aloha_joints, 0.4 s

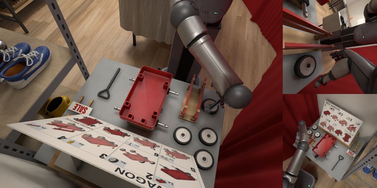R joints 97 -3 58 50 149 99 17, 450 80 78, -13 32 -94, -94 -33 2, 81, tips 13 -10 103, 18 89 104, 3 90 105, -11 90 102. Torso joints 740. Base. Camera 846 -149 653, -50 -11 -86, -21 98 0
[1.689, -0.058, 1.016, 0.870, 2.602, 1.726, 0.303, 1.00, 0.013, -0.010, 0.103, 0.018, 0.089, 0.104, 0.003, 0.090, 0.105, -0.011, 0.090, 0.102, 0.740, 0.000, 0.000, 0.000]

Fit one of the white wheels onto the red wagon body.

[1.642, -0.001, 1.056, 0.866, 2.557, 1.639, 0.489, 1.00, 0.013, -0.010, 0.103, 0.018, 0.089, 0.104, 0.003, 0.090, 0.105, -0.011, 0.090, 0.102, 0.742, 0.000, 0.000, 0.000]
